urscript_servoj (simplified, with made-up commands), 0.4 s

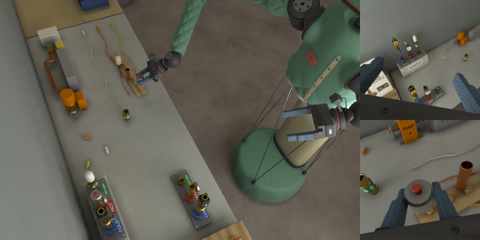R joints 59 71 -87 112 6 -51 -89, 778 -481 116, 82 -17 -55, -20 -98 0, 39. L joints 4 109 24 144 -108 37 33, 567 257 661, 82 -42 -38, -55 -75 -38, 110. Torso joints 779. Base. Camera 1135 554 1523, -27 -44 -86, -90 43 6
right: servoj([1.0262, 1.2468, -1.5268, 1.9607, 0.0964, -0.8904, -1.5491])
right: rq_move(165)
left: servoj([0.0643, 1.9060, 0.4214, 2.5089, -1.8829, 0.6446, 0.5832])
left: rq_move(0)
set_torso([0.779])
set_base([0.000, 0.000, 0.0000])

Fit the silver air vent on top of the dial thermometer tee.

right: servoj([1.0928, 1.1488, -1.5576, 2.0405, 0.1294, -0.9962, -1.5953])
right: rq_move(255)
left: servoj([0.0669, 1.9047, 0.4210, 2.5097, -1.8812, 0.6458, 0.5819])
set_base([0.000, 0.000, -0.0001])
